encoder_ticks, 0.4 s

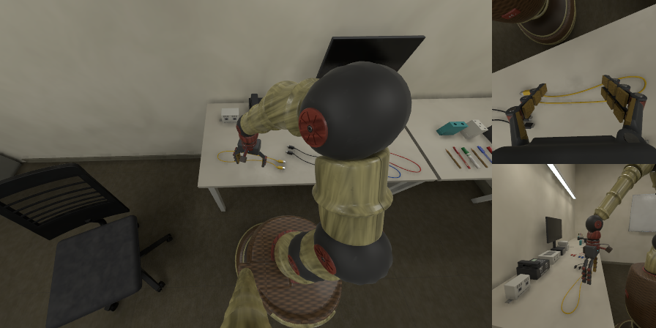R joints -22 4 24 114 -6 38 44, 449 153 79, 1 -6 -100, 30 95 -6, 116. Torso joints 82. Base. Camera 41 191 805, 48 -2 -88, -3 -100 0
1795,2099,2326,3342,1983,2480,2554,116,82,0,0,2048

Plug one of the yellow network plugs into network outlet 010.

1830,2129,2319,3297,1917,2556,2839,58,82,0,0,2048
